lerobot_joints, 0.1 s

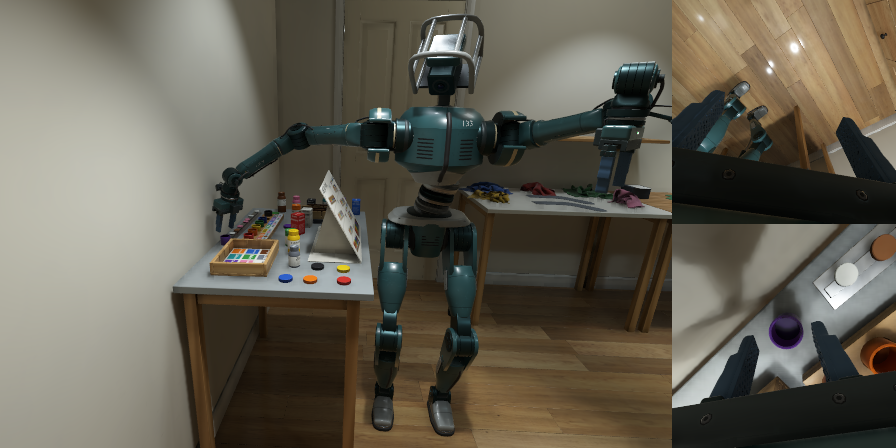R joints 93 119 -126 65 -93 52 -110, 11 -790 853, -12 -25 -96, -88 47 -1, 53. L joints 110 41 -95 75 102 -102 -100, 533 270 1161, 0 1 -100, 71 -71 0, 110. Torso joints 444. Base. Camera 1358 -257 1299, -95 -7 -29, -8 100 2
{"right_j1.pos": 92.9, "right_j2.pos": 119.4, "right_j3.pos": -125.6, "right_j4.pos": 64.8, "right_j5.pos": -92.7, "right_j6.pos": 52.2, "right_j7.pos": -110.3, "right_grip.pos": 48, "left_j1.pos": 110.2, "left_j2.pos": 41.3, "left_j3.pos": -94.9, "left_j4.pos": 75.4, "left_j5.pos": 102.2, "left_j6.pos": -102.1, "left_j7.pos": -100.5, "left_grip.pos": 100, "t1.pos": 443.6, "forward.pos": 0.0, "left.pos": 0.0, "turn_left.pos": 0.0}

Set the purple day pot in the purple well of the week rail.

{"right_j1.pos": 94.5, "right_j2.pos": 118.7, "right_j3.pos": -128.1, "right_j4.pos": 63.4, "right_j5.pos": -92.1, "right_j6.pos": 51.2, "right_j7.pos": -110.6, "right_grip.pos": 48, "left_j1.pos": 110.2, "left_j2.pos": 41.3, "left_j3.pos": -94.9, "left_j4.pos": 75.4, "left_j5.pos": 102.2, "left_j6.pos": -102.1, "left_j7.pos": -100.5, "left_grip.pos": 100, "t1.pos": 443.5, "forward.pos": 0.0, "left.pos": 0.0, "turn_left.pos": 0.0}
